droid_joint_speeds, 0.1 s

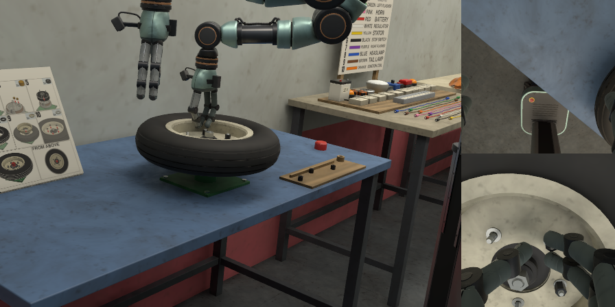R joints 24 9 60 9 -84 119, 542 -319 155, 1 0 -100, -55 -83 -1, 10, tips 0 -14 146, 12 13 146, -12 13 147. L joints 49 -15 46 -10 -96 101, 637 90 314, 0 0 -100, 0 -100 0, 126, tips 0 75 145, 12 -74 147, -12 -74 147. Torso joints 939. Base. Camera 506 1303 528, -3 -96 -27, -100 1 9

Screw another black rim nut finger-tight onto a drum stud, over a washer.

[-0.07, 0.01, 0.12, -0.02, -0.02, -1.60, 0.91, 0.000, 0.000, 0.000, 0.000, 0.000, 0.000, 0.000, 0.000, 0.000, 0.00, 0.00, 0.01, 0.00, 0.00, 0.00, 0.00, 0.000, 0.000, 0.000, 0.000, 0.000, 0.000, 0.000, 0.000, 0.000, 0.000, 0.000, 0.000, 0.00]
